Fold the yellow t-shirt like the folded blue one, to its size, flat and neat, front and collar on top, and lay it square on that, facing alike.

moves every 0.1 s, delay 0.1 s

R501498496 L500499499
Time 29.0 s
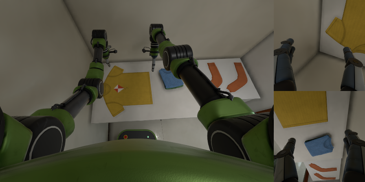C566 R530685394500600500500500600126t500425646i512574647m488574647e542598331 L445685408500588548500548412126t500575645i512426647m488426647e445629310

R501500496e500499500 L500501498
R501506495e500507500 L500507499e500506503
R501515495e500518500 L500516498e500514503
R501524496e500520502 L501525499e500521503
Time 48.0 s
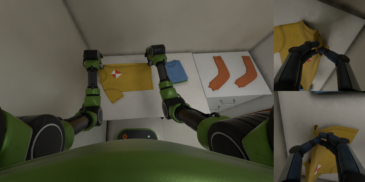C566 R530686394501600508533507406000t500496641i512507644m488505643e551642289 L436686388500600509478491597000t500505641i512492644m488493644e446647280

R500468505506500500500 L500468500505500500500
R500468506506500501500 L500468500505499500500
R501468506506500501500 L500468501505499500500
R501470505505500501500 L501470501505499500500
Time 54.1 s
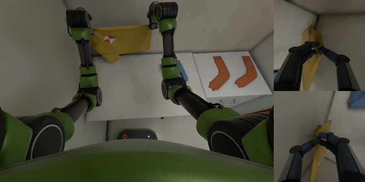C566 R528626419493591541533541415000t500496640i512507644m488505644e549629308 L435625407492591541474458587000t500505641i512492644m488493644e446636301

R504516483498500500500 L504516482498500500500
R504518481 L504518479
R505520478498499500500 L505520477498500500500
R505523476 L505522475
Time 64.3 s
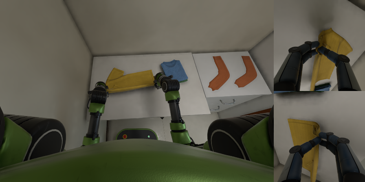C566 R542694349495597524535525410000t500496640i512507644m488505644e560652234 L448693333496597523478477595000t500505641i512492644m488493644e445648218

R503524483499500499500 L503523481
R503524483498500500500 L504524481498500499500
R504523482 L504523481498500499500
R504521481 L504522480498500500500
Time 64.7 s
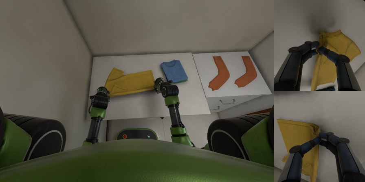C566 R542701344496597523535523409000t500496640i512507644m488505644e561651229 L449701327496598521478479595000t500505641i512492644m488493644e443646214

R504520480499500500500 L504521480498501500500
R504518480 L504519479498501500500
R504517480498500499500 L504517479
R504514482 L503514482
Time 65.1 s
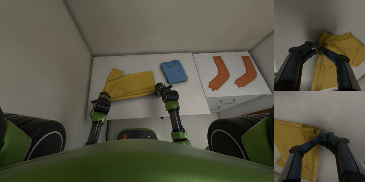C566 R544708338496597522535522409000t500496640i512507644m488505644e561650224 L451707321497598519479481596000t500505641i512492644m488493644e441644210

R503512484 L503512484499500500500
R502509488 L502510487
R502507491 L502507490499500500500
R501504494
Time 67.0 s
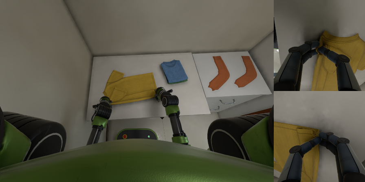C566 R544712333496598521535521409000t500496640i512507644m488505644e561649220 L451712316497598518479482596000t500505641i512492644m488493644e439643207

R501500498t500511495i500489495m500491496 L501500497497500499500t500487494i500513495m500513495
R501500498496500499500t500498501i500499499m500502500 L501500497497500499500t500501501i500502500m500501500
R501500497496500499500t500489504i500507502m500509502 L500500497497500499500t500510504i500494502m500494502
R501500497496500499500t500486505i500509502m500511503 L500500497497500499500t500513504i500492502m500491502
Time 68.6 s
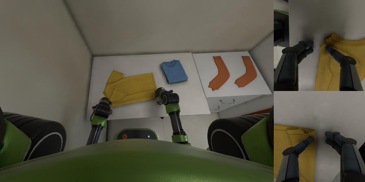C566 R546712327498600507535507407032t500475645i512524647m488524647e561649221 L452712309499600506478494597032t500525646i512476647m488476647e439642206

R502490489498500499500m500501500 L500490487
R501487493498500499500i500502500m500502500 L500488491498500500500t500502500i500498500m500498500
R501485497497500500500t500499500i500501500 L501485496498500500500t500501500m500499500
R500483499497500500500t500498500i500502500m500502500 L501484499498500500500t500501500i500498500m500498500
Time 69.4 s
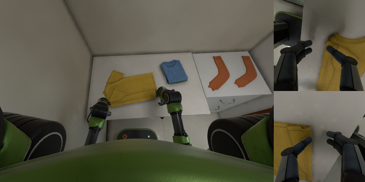C566 R546703324499600503535503406039t500472646i512527647m488527647e561649220 L452704306500600502478498598038t500528646i512473647m488473647e439641203

R499484504 L500483504
R499488504498500500500 L500487504
R499492503 L500492502499500500500
L500496501
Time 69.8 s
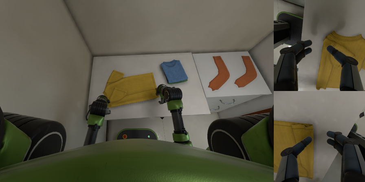C566 R546698326500600500535500406040t500471646i512528647m488528647e561650223 L452698308500600501478499598040t500529646i512472647m488472647e440642205

R500498500 L500498500
hold
hold
hold
R499500504 L500499505
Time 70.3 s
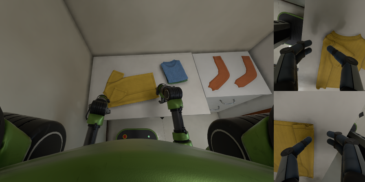C566 R546698326500600500535500406040t500471646i512528647m488528647e561650224 L452698308500600500478500598040t500529646i512472647m488472647e440642206

R498499509 L500498512
R497499516 L500497521
R495498521499501500500t500501500i500499500m500499500 L500497529t500499500i500501500m500501500
R494498529 L501496538499501500500
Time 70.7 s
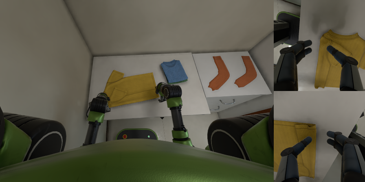C566 R545698329500600500535500406040t500471646i512528647m488528647e561650226 L452697312500600500478500598040t500529646i512472647m488472647e441644209

R493498534499501499500 L502496546
R492498538 L502496550
R492498539499500499500t500501500i500499500m500499500 L501496553499500499500t500499500i500501500m500501500
R492498539 L501497553
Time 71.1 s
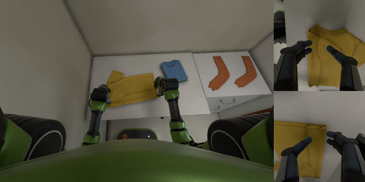C566 R543697341501600499534498406038t500472646i512527647m488527647e559653241 L453696328500600499479501598038t500528646i512473647m488473647e445650227

R492498539499501500500 L502497553
R492498539499501500500t500501500i500499500m500499500 L502498553499500500500t500499500i500501500m500501500
R492499539 L502498553
R492499538499501500500t500501500i500499500m500499500 L502500553t500496499i500503499m500503499
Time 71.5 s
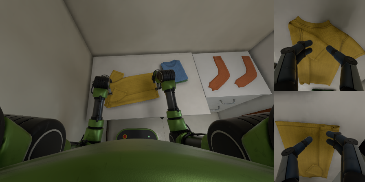C566 R540697354501600497534497406036t500473646i512526647m488526647e558652254 L453696345500600497479503598036t500527646i512474647m488474647e448653245

R492499538 L502501553500501500500t500499500i500501500m500501500
R492501537499501499500t500501500i500499500m500499500 L503504552
R493504537 L503506552500501500500t500500501
R493507537t500504499i500497499m500497499 L503509551i500501500m500501500
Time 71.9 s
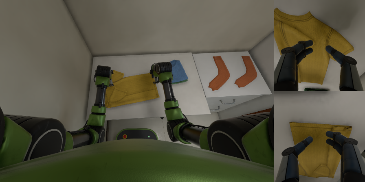C566 R538698366502600495533495406034t500474645i512525647m488525647e556651267 L455698362500600497480503598033t500526646i512475647m488475646e449652262

R493510537499500500500t500501500i500499500m500499500 L503511551500500500500t500499500i500501500m500501500
R493513537t500504499i500497499m500497499 L503514551500500500500i500501500m500501500
R494515535499501500500t500499500i500500501m500500501 L503515550
R495516531 L503515545500500499500
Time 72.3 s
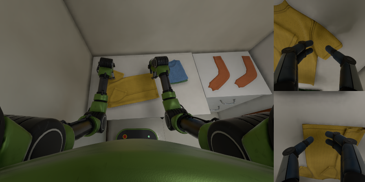C566 R536702378502600494532494406029t500477645i512523646m488523646e554647279 L456702379500600496480504598032t500525646i512476646m488476646e451648278

R495514527t500499500i500501500m500501500 L503513539500500499500t500499500
R496511521t500500501i500499500m500499500 L503510529i500501500m500501500
R497508515 L502507521500500500500
L501504512
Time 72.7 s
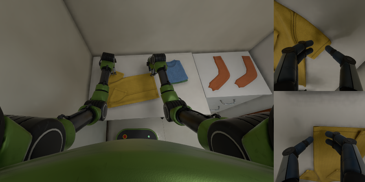C566 R535706386502600493532493405030t500476646i512523647m488523647e552643287 L457706390501600495480505598030t500524646i512477646m488477646e452643289

R500502503
hold
hold
hold
R499501499 L500501501
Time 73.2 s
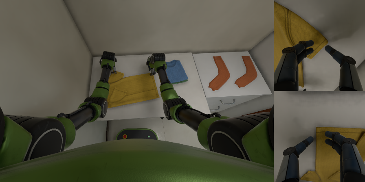C566 R535707387502600494532493405030t500476646i512523647m488523647e552643288 L457707391501600495480505598030t500524646i512477646m488477646e452642291

R499502499 L499502502
R498504498 L497504503
R498506498 L496505503
R498507498 L496507503
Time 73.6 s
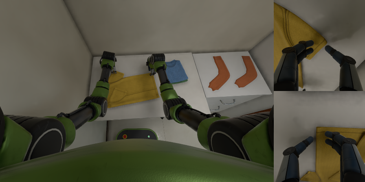C566 R534708387502600494532494405030t500476646i512523647m488523647e552643288 L456708392501600495480505598030t500524646i512477646m488477646e452641292

R499508498 L497508503
R499508498 L498508502
R500509498 L499508500
R500508499 L499509500
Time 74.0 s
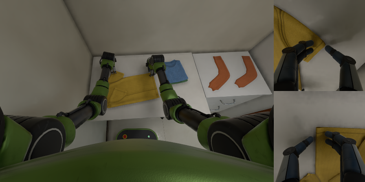C566 R534711386502600494532493405030t500476646i512523647m488523647e552643288 L455711394501600495480505598030t500524646i512477646m488477646e452641294

R500508499 L500509499
R500507499 L500507499
R500506499t500502499i500499499m500499499 L500506499t500499500
R500503498t500502500i500498500m500498500 L500503499t500495498i500503499m500503499
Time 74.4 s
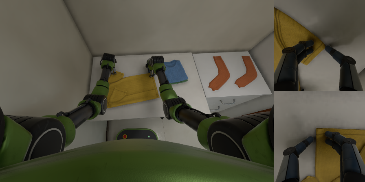C566 R534713386502600494532494405029t500477646i512522647m488522647e552642288 L455713394501600495480505598029t500523646i512477646m488477646e452640294

R501503497t500503500i500497500m500497500 L501502497t500488496i500509498m500509498
R501502496t500507498i500495499m500495499 Lt500479492i500516495m500516495
R501503495499500499500t500516494i500488496m500488496 L501501497t500473486i500523491m500523491
Rt500524489i500482493m500482493 L501500497t500478488i500520492m500520492
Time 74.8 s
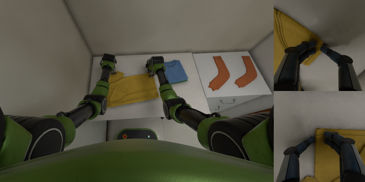C566 R534714386502600494532494405016t500484643i512517645m488517645e552643288 L456714393501600495480505598000t500503638i512491642m488491642e452640294

R501501497t500526486i500478491m500478491 Lt500489495i500511496m500511496
R501499497t500519490i500482493m500482493 L500499497t500493498i500508498m500508498
R501499497t500513494i500487495m500486495 L500499497t500492498i500509498m500508498
R501499497m500487495 L500499496i500509497m500509497
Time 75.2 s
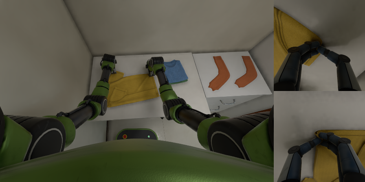C566 R534714385502600493532493405000t500496639i512507643m488507643e552643287 L456714393501600495480505598000t500503639i512492643m488492643e452641293

R501500497t500515493i500486494m500486494 Lt500489495i500512496m500511496
R502500497t500515492m500485493 L501500497
R502500497t500517490i500484492m500483492 L501500497t500486493i500514494m500514494
R501500496t500519489i500482491m500482491 L501500497t500483490i500516492m500516492
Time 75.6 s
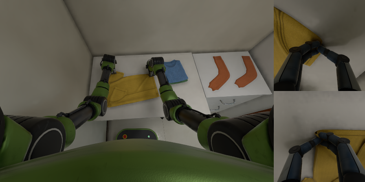C566 R534714385502600494532493405000t500496639i512507643m488507643e552643287 L456714392501600495480505598000t500504640i512493644m488493644e452641293

R501500496m500481491 L501500496t500481489i500518491m500518491
Lt500480487i500519490m500519490
R501500497i500482491 Li500519490
Rt500520488 L500500498t500481488
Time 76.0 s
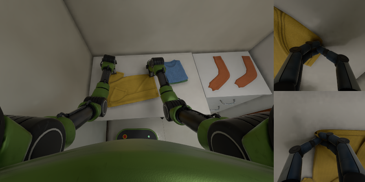C566 R535714384502600494532493405000t500496640i512506644m488507644e552644286 L456714391501600495480505598000t500501639i512494644m488494644e452642292

Rm500481490
Ri500482490
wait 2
R500499498 L500497498
R500498498 L501495498
R500496498 L501491498
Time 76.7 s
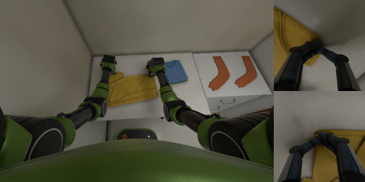C566 R535714383502600493532493405000t500496640i512506644m488507644e552644286 L456714391501600495480505598000t500501639i512493644m488494644e452642291

R500495499 L501489498
R501494499i500481490 L500488498
R501493498 L500488498
R501494498 L500488498
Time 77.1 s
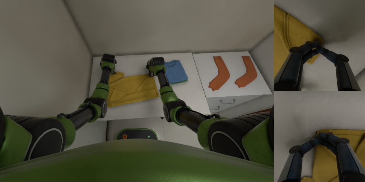C566 R535713383502600493532493405000t500497640i512506644m488507644e552644285 L456711390501600495480505598000t500501639i512493644m488494644e452642290

R500495498 L500490498
R500496499 L500493498
hold
hold
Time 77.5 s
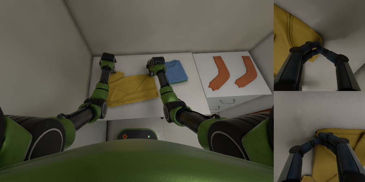C566 R535711383502600493532493405000t500497640i512506644m488507644e552644285 L456708390501600495480505598000t500501639i512493644m488494644e452643290

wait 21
R500498499 L501496498
R500497498501500501500 L501492496501500500500
R501496497503500501500 L502487493
R501495496504500501500 L502484491
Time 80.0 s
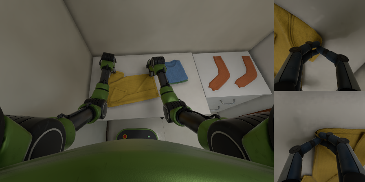C566 R535711383502600494532494405000t500497640i512506644m488507644e553645284 L456707390501600495480505598000t500501639i512493644m488494644e452643288

R501493495505500501500 L503480487501500500500
R501492494505500501500 L503477485502500501500
R501492494506500502500 L504475481
R502492492506500502500 L505474478502500501500
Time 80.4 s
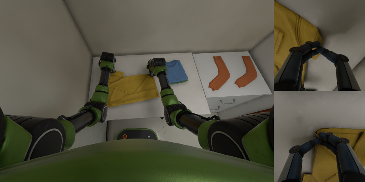C566 R535709382501600499532498405000t500497640i512506644m488507644e553646281 L457702387501600497480503598000t500501639i512493644m488494644e452645285

R502492492507500502500 L505475476502500500500
R502493491507500501500 L506476473503500500500
R502493491507501501500 L506478470
R502494490507501502500m500480490 L507480468502500501500
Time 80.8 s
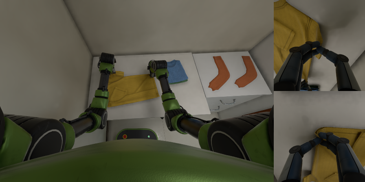C566 R536707380499600507532507405000t500497640i512506644m488507644e555649273 L458693379500600500480500598000t500501639i512493644m488494644e451649275

R502494489508500502500 L507482466502500501500
R503494488508500502500 L507484465502500501500
R503495488508500502500 L507487464502500500500
R503496488507500502500 L508490463502500500500
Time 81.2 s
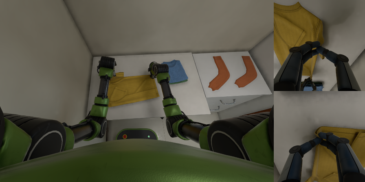C566 R536705377497599515531515406000t500497640i512506644m488507644e556651265 L460687368499600503480497598000t500501639i512493644m488494644e451651265

R502498488507500502500 L508496463502500500500
R502500488508500502500 L508501464502500501500
R502501487508500502500 L508507464502500501500
R503502488508501502500 L508511464503500501500
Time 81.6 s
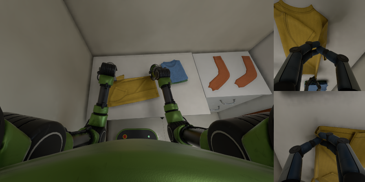C566 R537705374495597523531524408000t500497640i512506644m488507644e557652258 L463686357499600505480495598000t500501639i512493644m488494644e449653253

R503503488507501502500 L507515465
R503503488507500501500 L507517466503501500500
R502504489508500501500 L506520469
R502505490508500502500 L506523471502500500500
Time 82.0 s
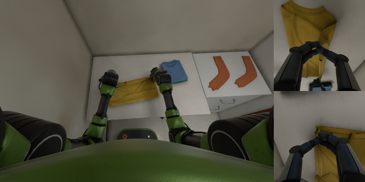C566 R538706370494595531530531410000t500497640i512506644m488507644e558653251 L465691346498600508480491598000t500501639i512493644m488494644e446652241

R502506491508500502500 L505526473502500500500
R502507491507500502500 L506527474503500501500
R502507491507500502500 L505526476
R502506492506501501500 L505524478502500500500
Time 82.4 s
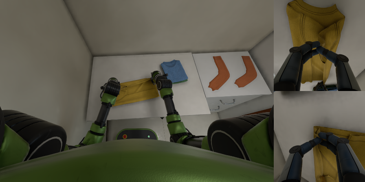C566 R538708368492592539529539413000t500497640i512506644m488507644e559653245 L467699338498599511480489597000t500501639i512493644m488494644e442651233

R502505493506501501500 L504521481502500500500
R501505494505501501500 L503518484502500500500
R501504495504500501500 L502513487
R501503496503500501500 L502509490
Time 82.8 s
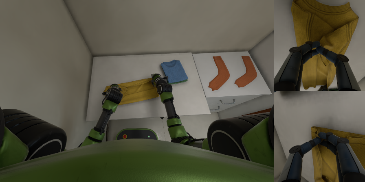C566 R538709366491589544528545415000t500497640i512506644m488507644e559653242 L468706332497599513480487597000t500501639i512493644m488494644e440650228

L501506494501500500500
hold
L500501498
Lm500519490
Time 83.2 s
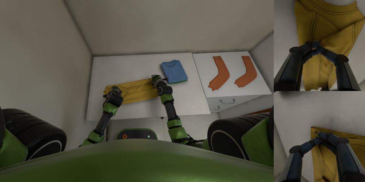C566 R539710366491588546528547416000t500497640i512506644m488507644e559653241 L468708331497599514480486597000t500501639i512493644m488494644e439650227

hold
Li500520489
hold
R500499498 L501500498t500481488
L501500496
R500500496 L501501494499500500500
R500500495 L502502492
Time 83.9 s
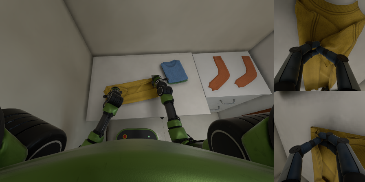C566 R539710365491588546527547416000t500497640i512506644m488507644e559653240 L468708330497599514480486597000t500501639i512493644m488495644e438650226

R501501495 L502502491
R501501495 L502503491499500500500
R501501495 L502503490
R501501495 L502503490498500499500
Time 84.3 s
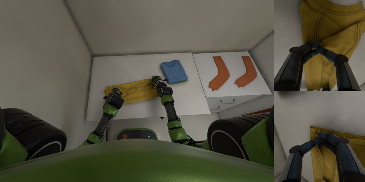C566 R539711364490588546527547416000t500497640i512506644m488507644e559652239 L469709327497599513480487597000t500501639i512493644m488495644e437649225

R501501494 L502503490
R501501494 L502502491
R501500495 L502502492499500500500
R501500496 L502501494
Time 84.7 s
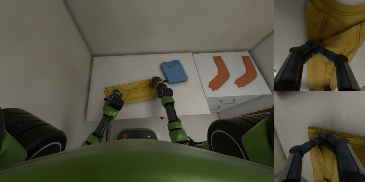C566 R539711362490588546528547416000t500497640i512506644m488507644e560652238 L470710324498599511480489597000t500501639i512493644m488495644e436649224

hold
hold
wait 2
R500499499497500499500t500518489i500483491m500482491 L500500498499500500500t500483490i500519491m500517491
R500499498494500498500t500517491i500484492m500483492 L500500497498500499500t500486492i500516492m500515492
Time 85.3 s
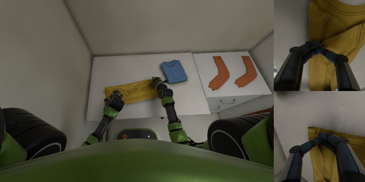C566 R539711362491588546528547416000t500497640i512506644m488507644e560652238 L470710324498599511480489597000t500501639i512493644m488495644e436649224

R500499498491500498500t500511495i500489495m500488495 L500500497497500499500t500492496i500511495m500510495
R501500498490500498500t500498502i500501500m500499500 L501500497t500505502i500500499m500499499
R501500497489500498500t500488505i500508502m500507502 L501500497497500500500t500514505i500493501m500492502
R501500497489500498500t500486505i500510502m500509502 L501500497497500500500t500515506i500491502m500491502
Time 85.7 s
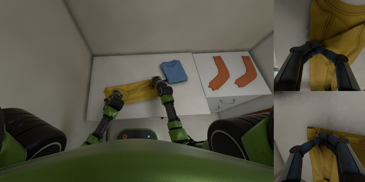C566 R539712361492592538529538412000t500496641i512508645m488508645e559653241 L470711323499600508480492598000t500503641i512494644m488493644e436649224

R501499497489500497500t500485504i500511502m500510502 L501500497497500499500t500515504i500490502m500489502
R501499497489500497500t500493501i500506501m500506501 L500500497497500499500t500508501m500493501
R500499497489500497500t500495500i500504500m500505500 L500500497497500499500t500505500i500495500m500495500
R500499498489500498500t500497500i500503500m500504500 L500500497497500499500t500503500i500495500m500496500
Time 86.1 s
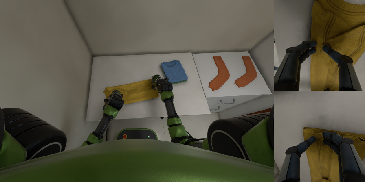C566 R540712360495596526529526408020t500481646i512518647m488518647e559653245 L470711322499600504480496598019t500519645i512483646m488483646e437649225

R500500497489500498500t500497500i500504500m500504500 L501500497497500499500t500504500i500495500m500496500
R501499497490500498500t500498500 L501500497497500500500
R501499495492500498500 L501500495498500500500
R502499492495499499500t500499500 L501500492m500499500
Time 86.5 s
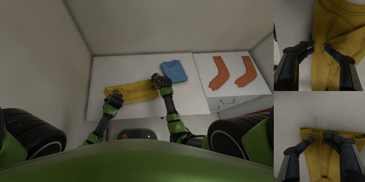C566 R540712359497599515530515406027t500477646i512522647m488522647e558653249 L470711321500600501480499598027t500523645i512478646m488479646e437649226

R503499488497499499500 L501499488m500499500
R503499484498498499500t500499500i500501500m500501500 L501498485500499500500t500501500i500499500m500499500
R504495482498498499500 L501493484
R504490482497497499500t500499500i500501500 L500489486m500499500
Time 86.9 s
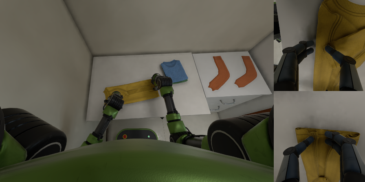C566 R541712355498599511531511406029t500476646i512522647m488522647e559653247 L471711318500600500480500598029t500524645i512478646m488478647e435648223

R503486485497497499500 L499485490500499500500
R502483489497497499500t500499500i500501500m500501500 L498483494t500501500i500499500m500499500
R501481491497497499500 L497481498500498500500
R500480493497497500500t500499500i500501500m500501500 L497480499m500499500
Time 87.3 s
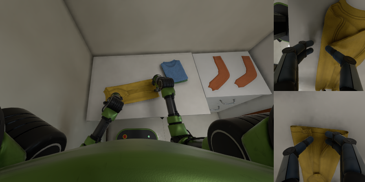C566 R542707351499600508535508406031t500476646i512523647m488523647e559653245 L470706315500600501479499598031t500525645i512477646m488477647e434648221

R499479494497497500500 L496479501
R498478495497497499500i500501500m500501500 L496479501500499500500t500501500i500499500m500499500
R498476495497497499500 L495478503500499500500
R497475496497497499500t500499500 L495477504500499500500
